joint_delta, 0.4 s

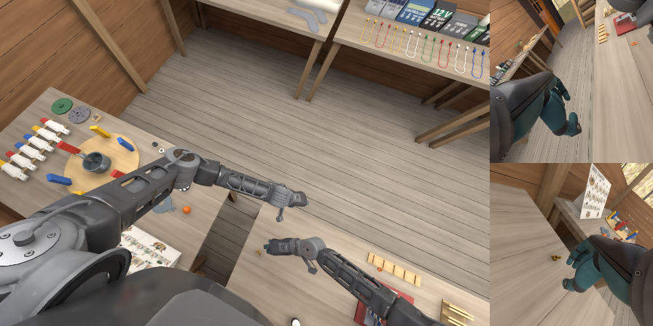R joints 31 50 -98 98 87 -33 -88, 183 -146 95, 0 3 -100, -48 87 3, 31, tips 15 24 124, 24 70 125, 7 70 125, -10 40 66. L joints 45 9 -98 76 28 -35 32, 392 -139 157, 0 0 -100, -50 86 0, 18, tips 17 -24 107, 17 -70 108, 6 -43 74, -10 -40 66. Torso joints 739. Base. Camera 208 24 995, 30 15 -94, 44 -90 0

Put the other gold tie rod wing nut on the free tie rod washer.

R476403456453393482538501t500500500i500500500m500499500r500500500 L500500500500499500500499t501500501i500500500m500500499r500500500 B500500500
